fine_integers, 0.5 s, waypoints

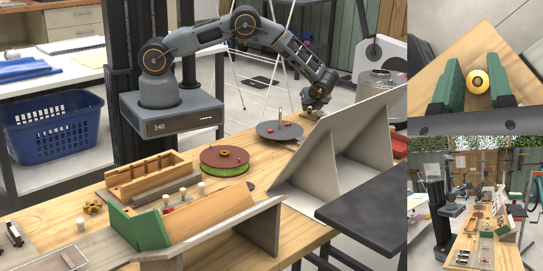R 213 536 36, -67 22 -71, 30 95 1, 27. Base. Camera 1476 -488 630, -83 38 -41, 43 90 -2
21345,53558,3623,-3544,-23341,-1586,2744,0,0,0

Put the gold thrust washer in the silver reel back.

21797,52779,6087,-3577,-23317,-1655,46,15,0,-4
